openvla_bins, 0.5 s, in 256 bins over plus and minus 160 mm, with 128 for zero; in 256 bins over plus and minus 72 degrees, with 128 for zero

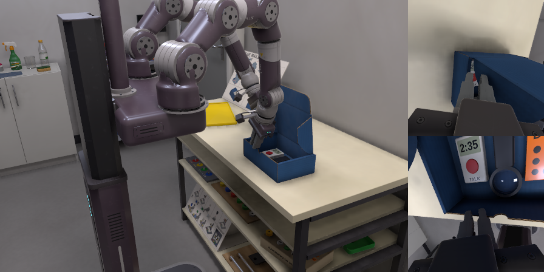R 188 27 1310, -13 69 71, 36 70 -61, 11. L 256 -56 1415, 40 91 -9, 25 -20 -95, 12. Base. Camera 635, -4 -92 -39

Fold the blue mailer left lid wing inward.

128 128 128 128 128 128 33 147 142 104 118 133 114 33 128 128 128
